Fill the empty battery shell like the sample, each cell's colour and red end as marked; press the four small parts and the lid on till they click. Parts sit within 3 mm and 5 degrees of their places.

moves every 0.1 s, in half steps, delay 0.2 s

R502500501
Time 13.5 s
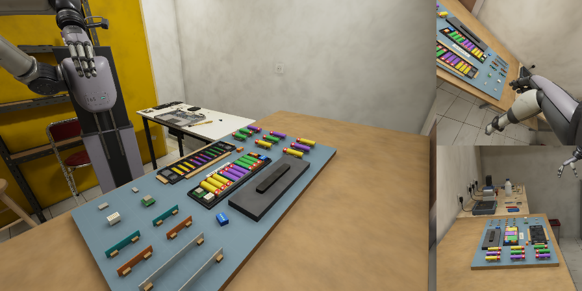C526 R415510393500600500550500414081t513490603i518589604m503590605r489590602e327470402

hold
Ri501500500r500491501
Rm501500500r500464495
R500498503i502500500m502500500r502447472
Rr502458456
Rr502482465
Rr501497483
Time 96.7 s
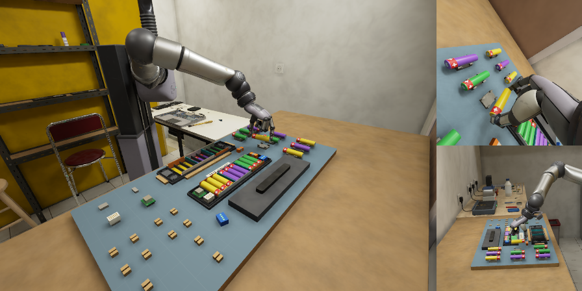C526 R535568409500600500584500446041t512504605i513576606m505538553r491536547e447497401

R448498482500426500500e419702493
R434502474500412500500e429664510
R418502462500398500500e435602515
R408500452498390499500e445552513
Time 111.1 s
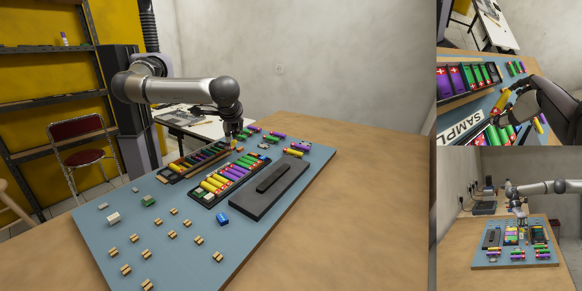C526 R507566391500600499524501597042t513502605i513574606m505538552r492535547e437521396

R365500459500386503500
R377504463500396503500
R393506468500408503500
R416510475500426503500
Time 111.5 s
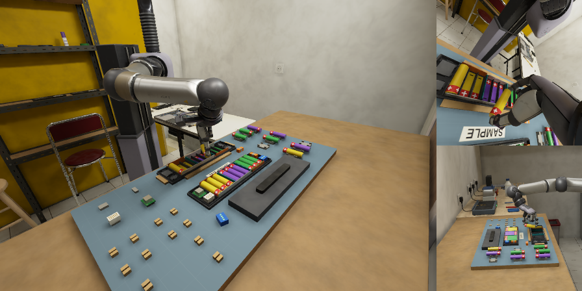C526 R488566385501600499470501595042t513502605i513574606m505538552r492535547e432519395

R438512482500444503500
R462516491500466503500
R480518497
R491516498
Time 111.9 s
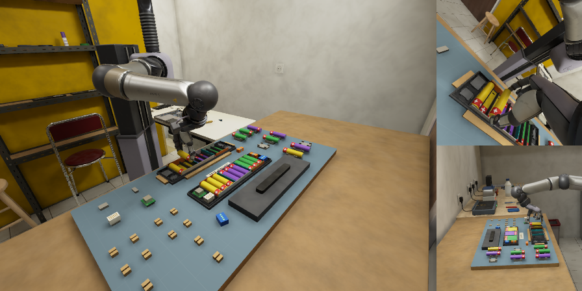C526 R473568380501600500430501571042t513502605i513574606m505538552r492535547e425516395

R497508500
hold
hold
hold
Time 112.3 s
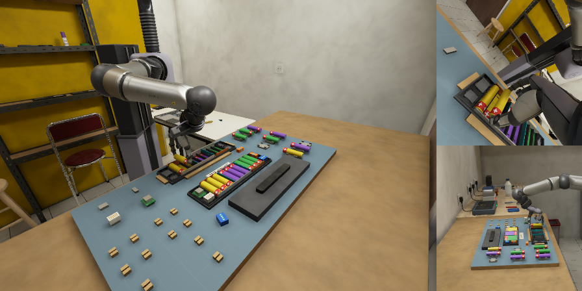C526 R471570379500600500427500568042t513502605i513574606m505538552r492535547e424516395

hold
hold
R503500502
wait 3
R499500502500498500500
R498502503
R498506503
R498508503
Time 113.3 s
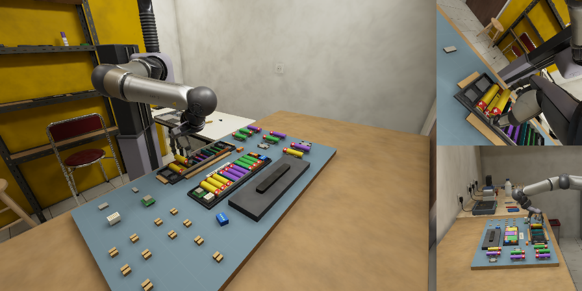C526 R471571380500600500427500568042t513502605i513574606m505538552r492535547e425516395

R499512502
R500514503
R500514503
R500510503
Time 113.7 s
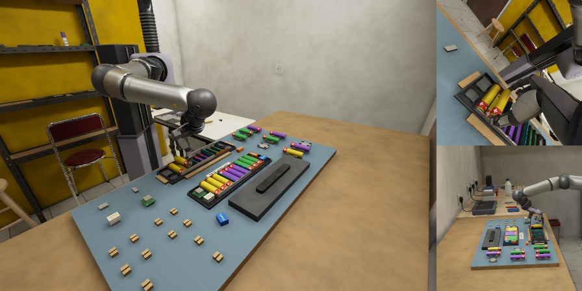C526 R471572380500600500426500567042t513502605i513574606m505538552r492535547e425516395

hold
hold
hold
hold
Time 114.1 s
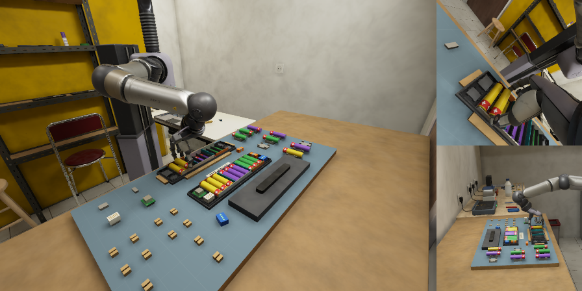C526 R471574380500600500426500567042t513502605i513574606m505538552r492535547e425516395

Rt500506500i500494500
Rt500501500i500499500
Rt500499500i500502500
Rt500497500i500503500
Rt500496500i500503500
Rt500498500i500503500m500500502r500500501
Rt500499500i500503500m500499505r500499504
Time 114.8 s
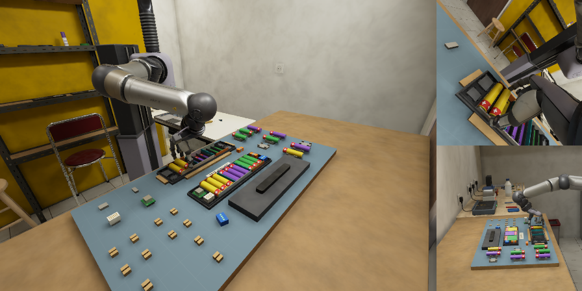C526 R471574380500600500426500567045t513500604i512577606m505538552r492535547e425516395

Rm500498506r500498505
R500494503t499497500i500504500m500499506r500499505
R500484503m500500505r500500504
R505474504500504500500t500498500
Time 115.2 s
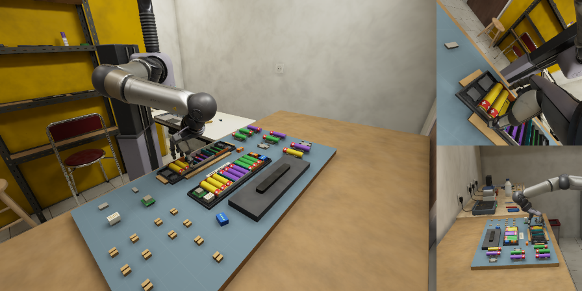C526 R471574380500600500426500567049t513497604i512581606m505537557r492534551e425516395

R512468504500514500500m500500502
R531468506500530500500r500500501
R551472509500552500500
R574478512500574500500
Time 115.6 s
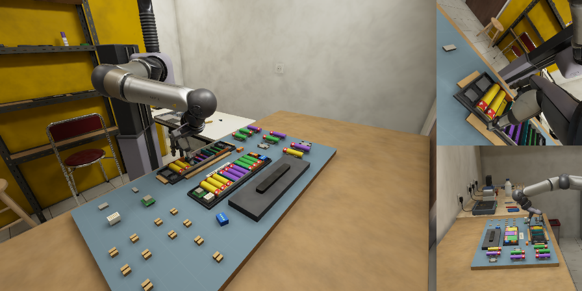C526 R471571380500600500428500569054t513494604i512584605m505537562r492534555e425516395

R592486516500594500500
R604490520500606500500
R610494522500612500500
R612496521500616500500
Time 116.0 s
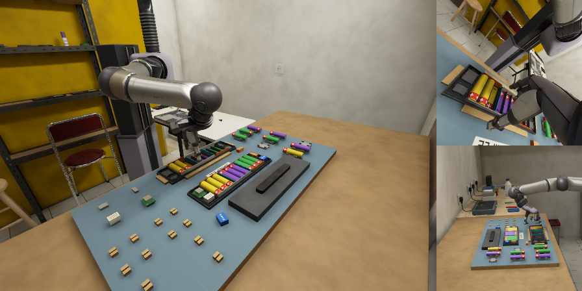C526 R481568381500600500455500589053t513494604i512584605m505536562r492534555e430518395

R612496521500616500500
R612496519501616498500
R612498519501616498500
R611498520501616498500
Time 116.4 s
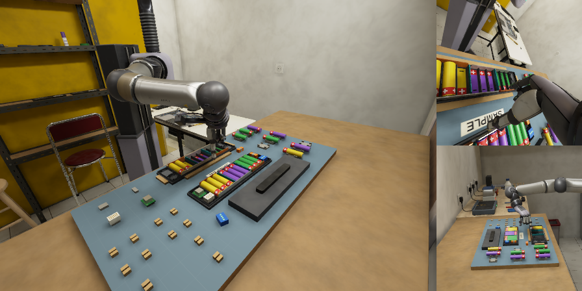C526 R499567384499600500515501599053t513494604i512584605m505536562r492534555e434520395

R612498521500616497500
R612498521500616497500
R612498521500616497500
R612496521500616497500
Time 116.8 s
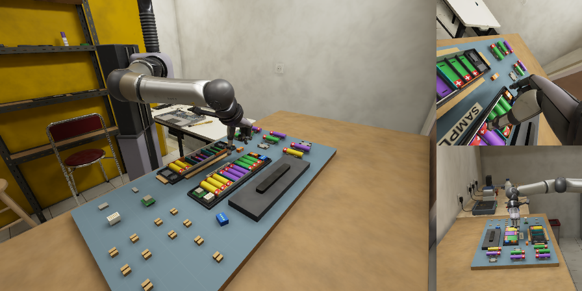C526 R516567387499600500570501571053t513494604i512584605m505536562r492534555e434520395

R614498523500616497500
R614496523498616496500e574530519
R614498523497616498500e595536528
R610502522497612498500e611540540
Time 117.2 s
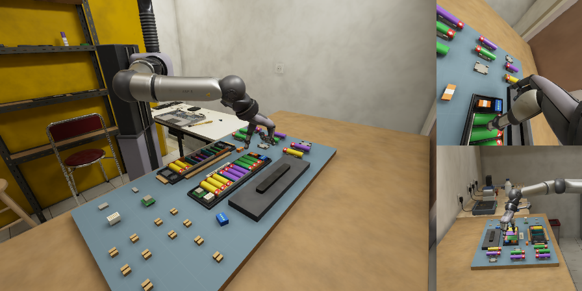C526 R534567389498600501599502516053t513494604i512584605m505536562r492534555e439520396

R602506518497604498500e615534551
R585508515495586496500
R561510512495564496500
R537508508497542498500
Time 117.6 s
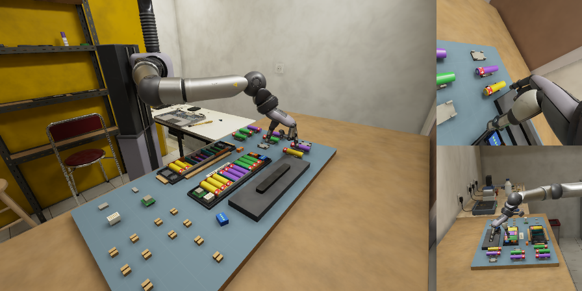C526 R551568392499600502590502457053t513494604i512584605m505536562r492534555e455526401

hold
R506500502
hold
hold
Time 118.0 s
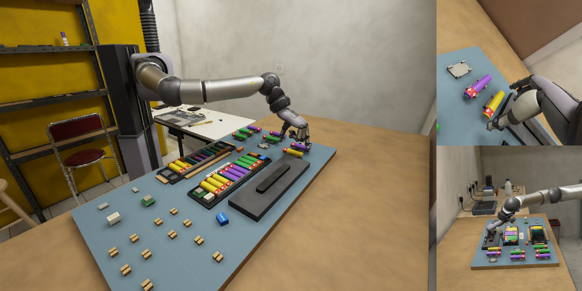C526 R559570394500600501574500433053t513494604i512584605m505536562r492534555e465528407

hold
R498508503499500502500
R496518505
R496528505497502500500
R499528504
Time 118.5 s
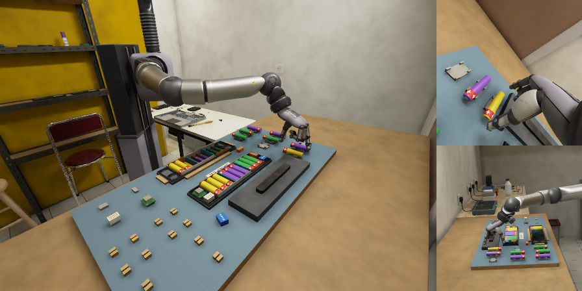C526 R560570393500600500573500432053t513494604i512584605m505536562r492534555e466528407

R499524504
R499516502500500500500
hold
R499502502
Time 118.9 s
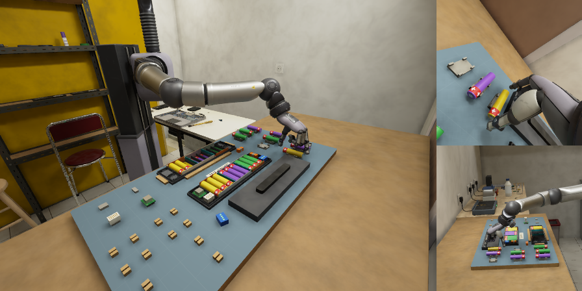C526 R560574394500600499573500432053t513494604i512584605m505536562r492534555e466529408

hold
Rt500505500i500497500
hold
Rt500505500i500497500
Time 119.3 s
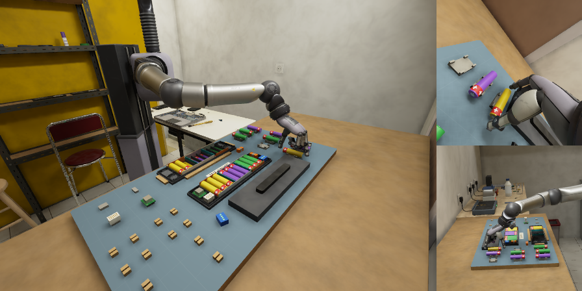C526 R559575394500600500573500432053t513495604i512584606m505536562r492534555e466530408

Rt500505500i500497500
Rt500505500i500496500
Rt500505500
Rt500501500i500501500
Rt500504500i500497500
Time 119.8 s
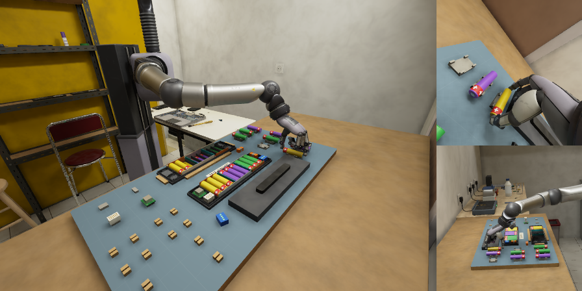C526 R560575394500600500573500432042t513502604i512578606m505536562r492534555e466530408

Rt500509501i501491501m500500498r500500498
Rt500511500i501488501m500500497
Rt500511500r500500497
Rt500511500m500500497
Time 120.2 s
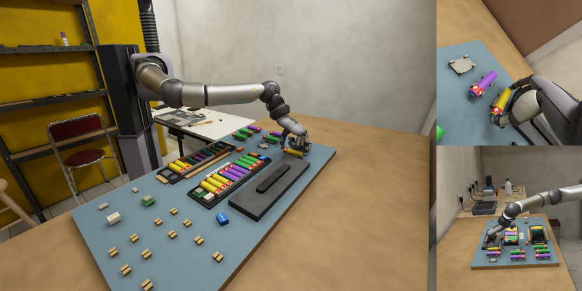C526 R560575394500600500573500432041t513504605i513577606m505536561r492534554e466530408

Ri500489500r500500498
Rt501511500m500500497r500500498
Rr500500498
hold
Rm500500498r500500498
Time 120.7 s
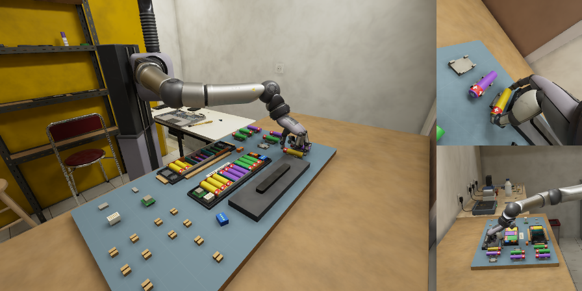C526 R560575394500600500573500432040t513504605i512577606m505537557r492534551e466530408

hold
hold
Rm500501498r500501498
R496498502
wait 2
Rr500501500
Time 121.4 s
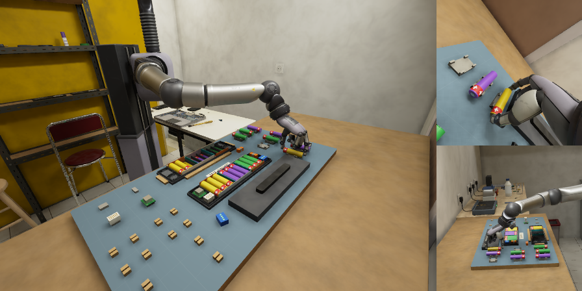C526 R559575394500600500573500432041t513504605i512577605m505537553r492535547e466530408

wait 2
R499484502
R497470500
R492458501500492500500
R480454500500480500500
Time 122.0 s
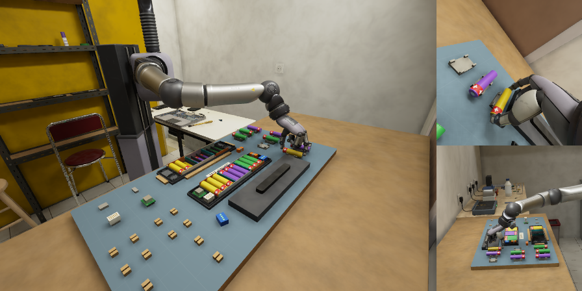C526 R559575394500600500573500432041t513504605i512577605m505538553r492536547e466529407

R460458497500458500500
R439464493500436500500
R416476491500414500500
R402484490500400500500
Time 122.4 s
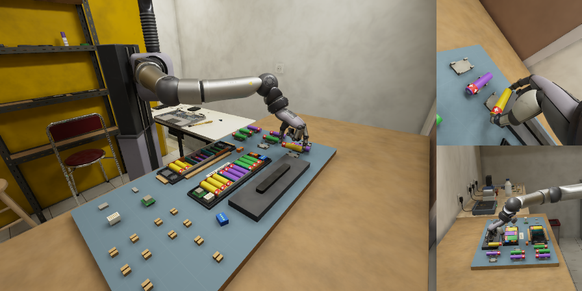C526 R557569393500600500579500438041t513504605i512577605m505538553r492536547e462527405

R395490489500390500500
R393494488501386498500
R393496488501384498500
R393496488501384498500
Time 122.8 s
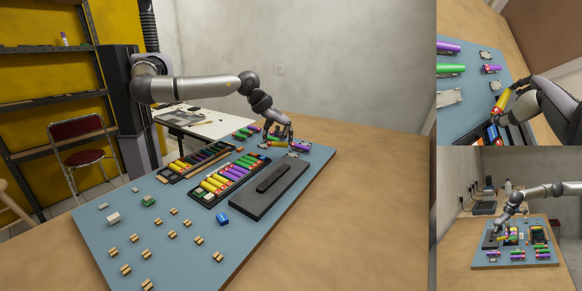C526 R543566392499600499599501484041t513504605i512577605m505538553r492536547e446523398

R393496488501384498500
R393496488501384498500
R393496488503382500500
R393496491503382500500
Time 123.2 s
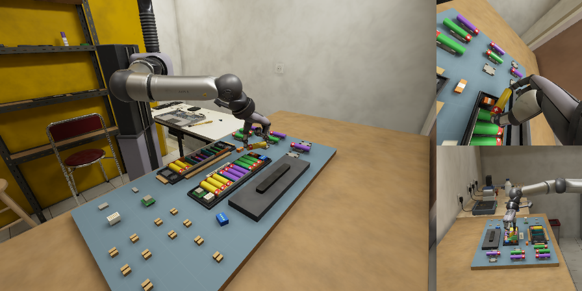C526 R526566390499600499590501544041t513504605i512577605m505538553r492536547e435520396

R392496489503382500500
R392498489502382501500
R390498488502382501500
R392498489500382503500
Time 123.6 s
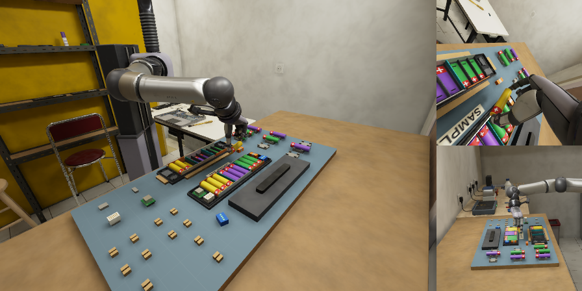C526 R510566388501600499546501589041t513504605i512577605m505538553r492536547e434519395

R390500488500384503500
R393502488500386503500
R405504489500398503500
R416506491500410503500
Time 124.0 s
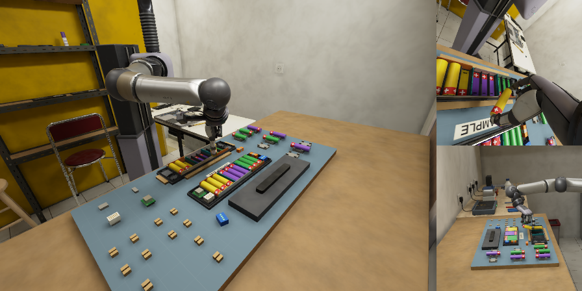C526 R493566386501600499485501599041t513504605i512577605m505538553r492536547e433519395

R434508494500428503500e470488500
R450512496500446503500
R466514499500464503500
R483518499499480502500
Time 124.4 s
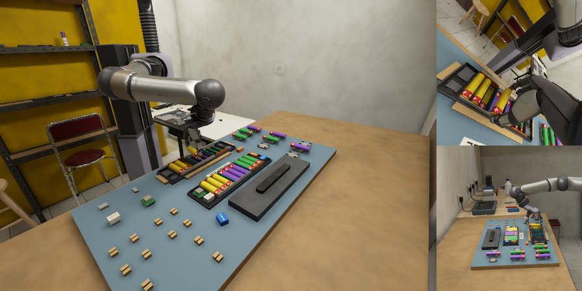C526 R479567384501600500438501579041t513504605i512577605m505538553r492536547e428518395

R493516499
hold
hold
hold
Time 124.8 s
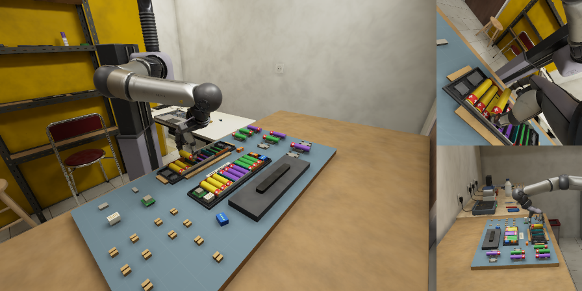C526 R475570384500600500427500568041t513504605i512577605m505538553r492536547e426517395

hold
hold
R500498503
hold
R502498504
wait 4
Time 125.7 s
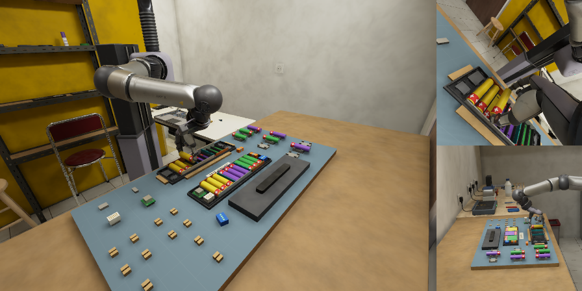C526 R475571384500600500426500568041t513504605i512577605m505538553r492536547e426517395

R502500501
R503502500
R503506500
R500510500
R500514500
R499514502
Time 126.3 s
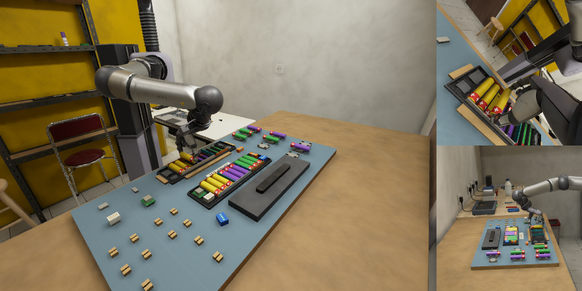C526 R475571384500600500426500568041t513504605i512577605m505538553r492536547e427517395

R500512503
R500510503
Rt499511500i501489501
hold
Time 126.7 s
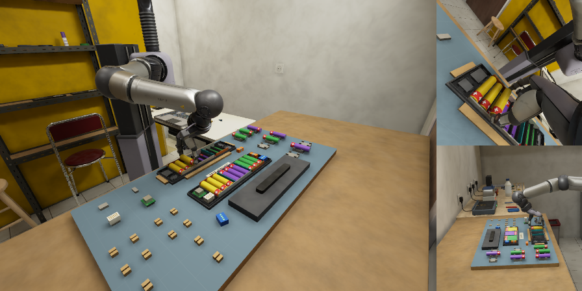C526 R475574383500600500426500568041t513504605i512577605m505538553r492536547e427517395

hold
hold
hold
Rt500506500i500494500
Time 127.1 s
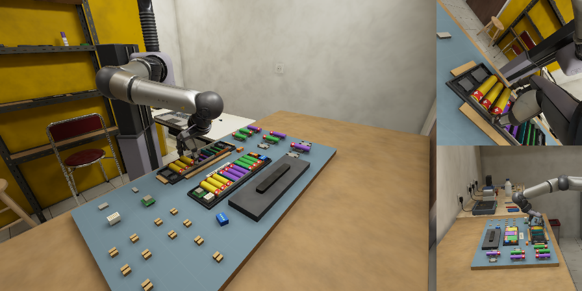C526 R475574383500600500426500568041t512504605i513577606m505538553r492536547e427517395

Rt500501500i500499500
Rt500499500i500501500
Rt500497500i500503500
hold
Rt500496500m500500501r500499501
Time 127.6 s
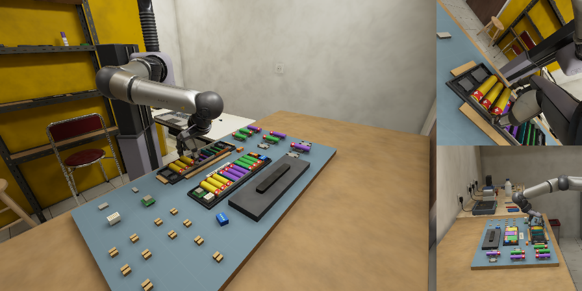C526 R475574383500600500426500568042t512503605i513578606m505538553r492536547e427517395

Rt501497500m500499505r500499504
Rt501497500m500500505r500498505
R499494502t501496500i500503500m500500505r500499505
R499484502m500500505r500499504
